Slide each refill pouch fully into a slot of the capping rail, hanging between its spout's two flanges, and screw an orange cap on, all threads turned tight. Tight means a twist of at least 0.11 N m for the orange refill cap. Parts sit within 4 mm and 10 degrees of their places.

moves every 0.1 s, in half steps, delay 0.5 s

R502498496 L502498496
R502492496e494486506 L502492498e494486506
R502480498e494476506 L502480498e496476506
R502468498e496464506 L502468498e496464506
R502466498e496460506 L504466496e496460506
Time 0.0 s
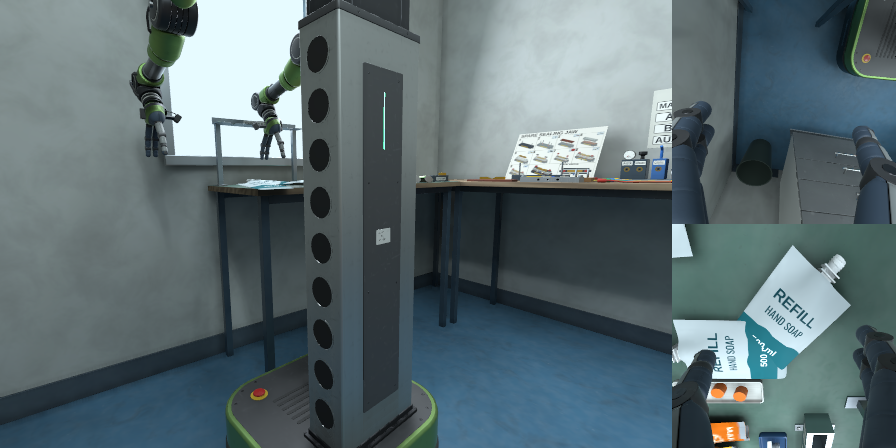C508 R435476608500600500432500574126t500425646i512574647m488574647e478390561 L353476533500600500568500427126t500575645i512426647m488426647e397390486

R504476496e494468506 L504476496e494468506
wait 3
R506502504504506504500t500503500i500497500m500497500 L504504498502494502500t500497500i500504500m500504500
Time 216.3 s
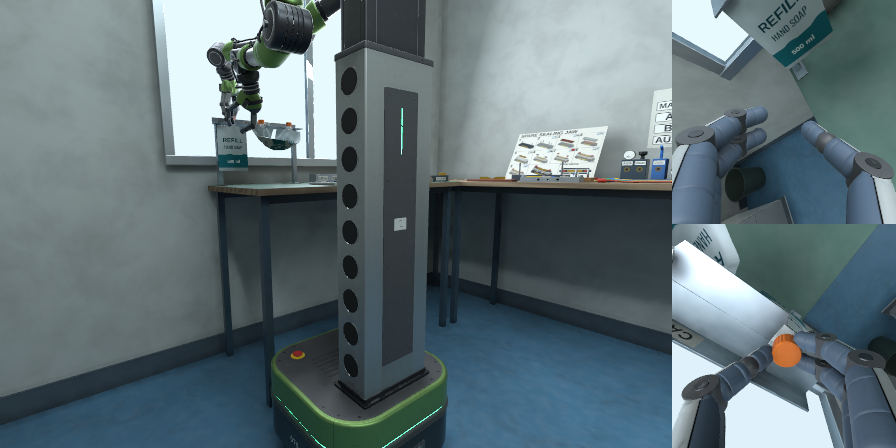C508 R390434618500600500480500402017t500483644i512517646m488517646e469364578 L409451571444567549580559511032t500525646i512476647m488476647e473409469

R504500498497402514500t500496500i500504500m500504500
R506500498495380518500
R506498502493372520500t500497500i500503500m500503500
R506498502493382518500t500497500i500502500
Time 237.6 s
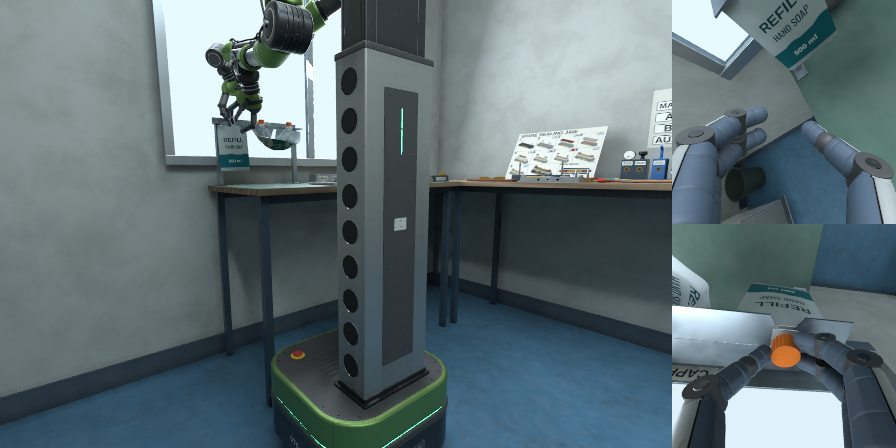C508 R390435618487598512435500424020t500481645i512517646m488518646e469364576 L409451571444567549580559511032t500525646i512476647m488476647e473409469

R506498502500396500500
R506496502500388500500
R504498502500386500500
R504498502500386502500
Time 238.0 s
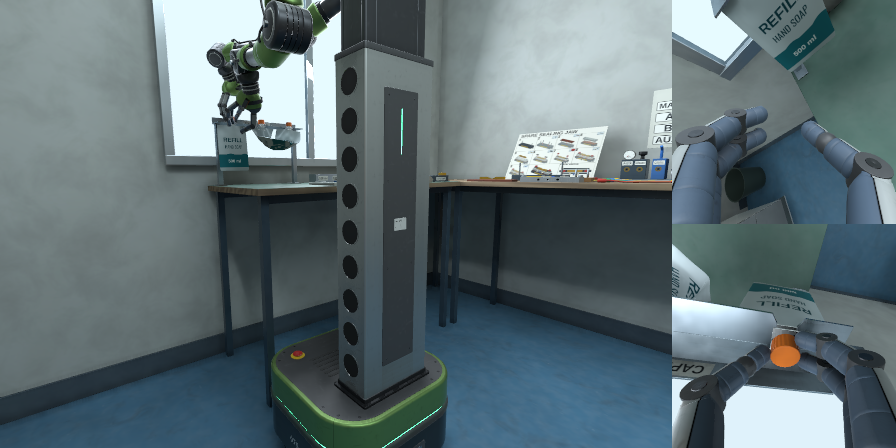C508 R390435618485598510446500416025t500478646i512520647m488520647e473371575 L409451571444567549580559511032t500525646i512476647m488476647e473409469

R502500502500386502500
R502498502502388502500
R502498502502400502500
R502496502502418502500
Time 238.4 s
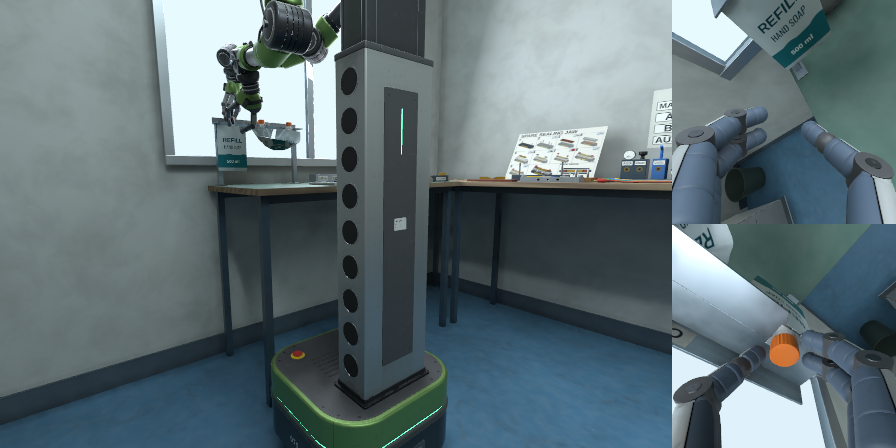C508 R390435618483599499503500400034t500474646i512525647m488524647e484384576 L409451571444567549580559511032t500525646i512476647m488476647e473409469

R502496502500448502500
hold
R502498498500492500500
R504500498500498500500
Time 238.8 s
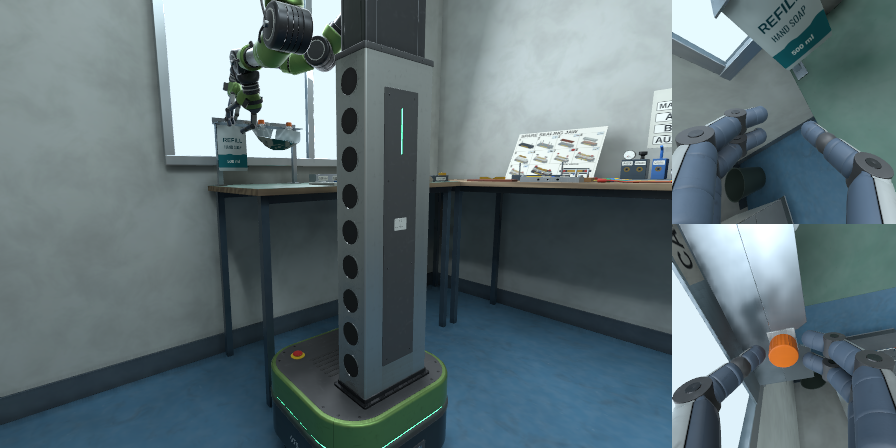C508 R390435618487599489564500423034t500474646i512525647m488525647e489387579 L409451571444567549580559511032t500525646i512476647m488476647e473409469

hold
hold
hold
hold
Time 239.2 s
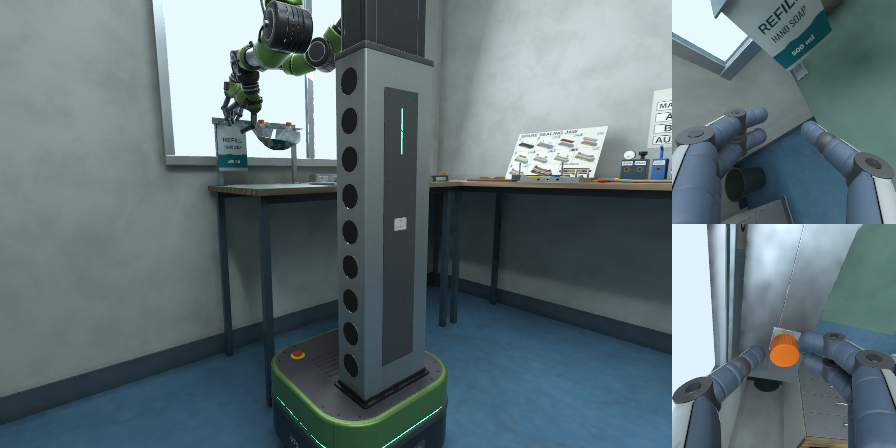C508 R390435618490599486584501446034t500474646i512525647m488525647e489387582 L409451571444567549580559511032t500525646i512476647m488476647e473409469

hold
R502498500500504500500t500503500i500497500m500498500
R502498500500508500500t500505500i500495500m500495500
R502498498500508500500t500505500i500495500
R502498498500512500500t500505500i500495500m500495500
R504498498500532500500t500503499i500498499m500498499
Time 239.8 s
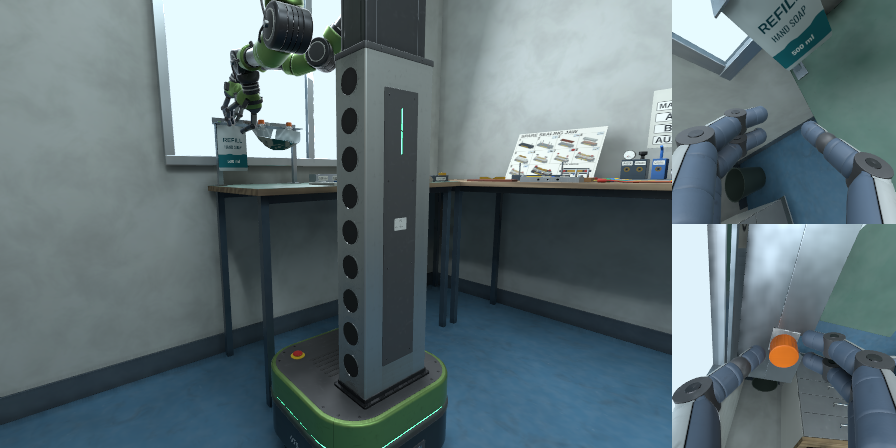C508 R390435618490599486584501446034t500474646i512525647m488525647e489387582 L409451571444567549580559511032t500525646i512476647m488476647e473409469

R504498498500556500500t500508497i500494498m500494498
R506498498500582500500t500502499i500498499m500498499
R504498496500596500500t500506498i500495499m500495499
R504498498502604500500t500511497i500491498m500491498
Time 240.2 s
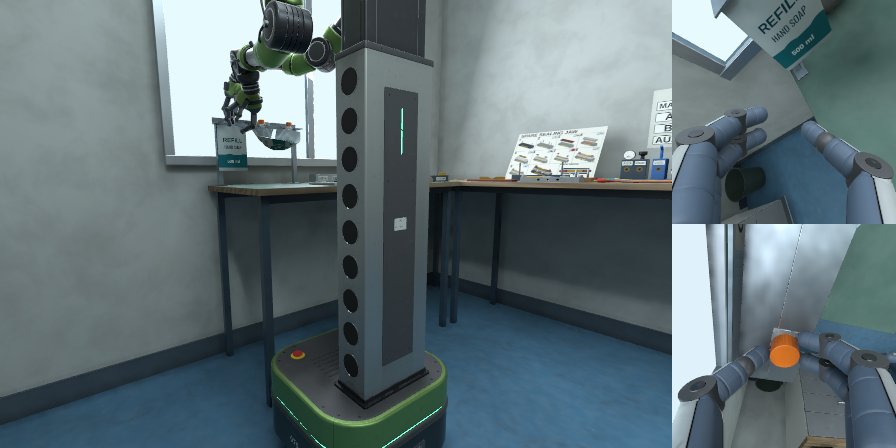C508 R390435618490599486582500442024t500479646i512520647m488520647e489387581 L409451571444567549580559511032t500525646i512476647m488476647e473409469

R502498496502606500500t500515494i500488496m500488496
R502496498502606502500
R502496498502606502500t500512496i500490497m500490497
R500496498500606502500t500510497i500491497m500491497
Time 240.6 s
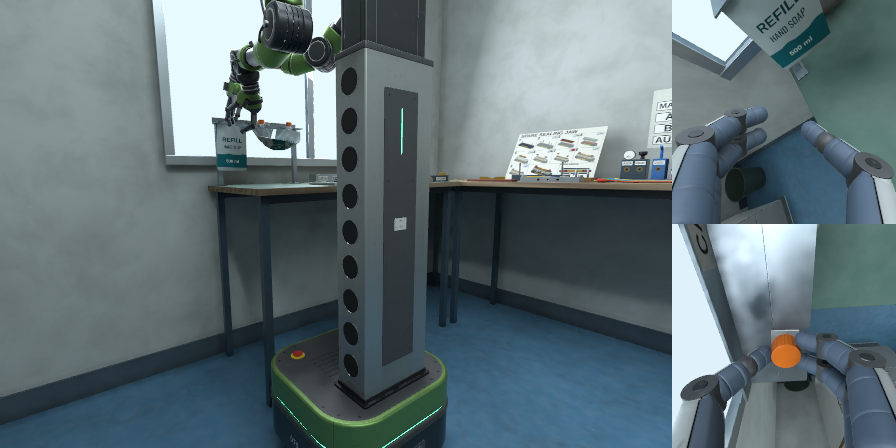C508 R390435618485598491552500415020t500481645i512518646m488518646e489387578 L409451571444567549580559511032t500525646i512476647m488476647e473409469

R500496498500602500500t500509497
R502496498500588500500t500509497i500492497m500492497
R502496498500568500500t500508497i500493498m500493498
R502496498500542500500i500494498m500494498
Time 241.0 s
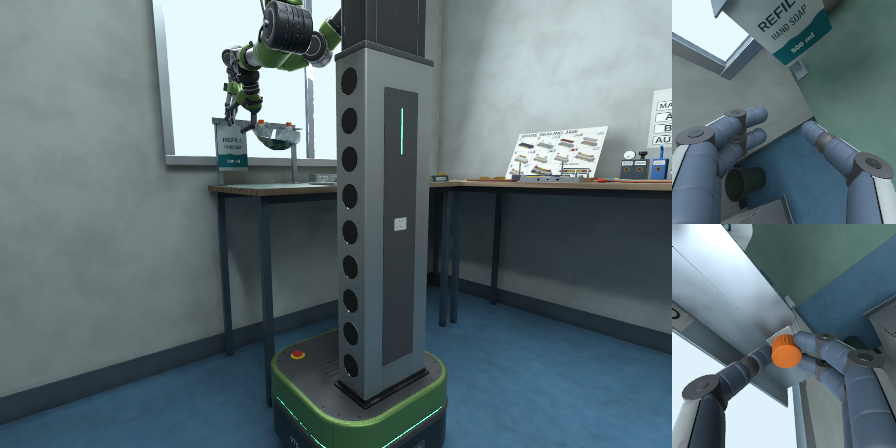C508 R390436618482598502492500400018t500483644i512517646m488518646e482382575 L409451571444567549580559511032t500525646i512476647m488476647e473409469

Rt500507498
hold
hold
Ri500495499
